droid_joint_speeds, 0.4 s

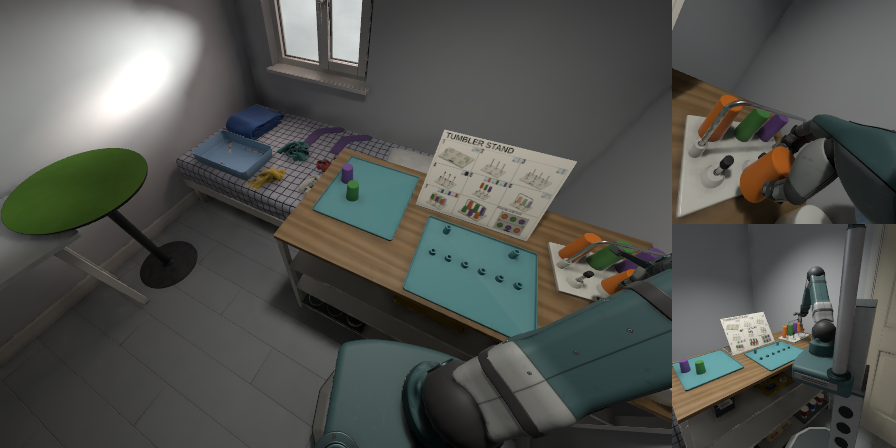R joints 56 34 100 -1 0, 438 -530 165, 10 -15 -98, 55 -81 18, 43, tips 15 17 124, 24 76 125, 7 75 125. Torso joints 621. Base. Camera 13 188 765, 60 12 -79, 20 -98 0

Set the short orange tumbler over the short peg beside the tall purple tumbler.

[0.14, 0.53, -0.94, 0.41, 0.00, 0.70, 0.000, 0.000, 0.000, 0.000, 0.000, 0.000, 0.000, 0.000, 0.000, 0.000, 0.000, 0.000, 0.000]
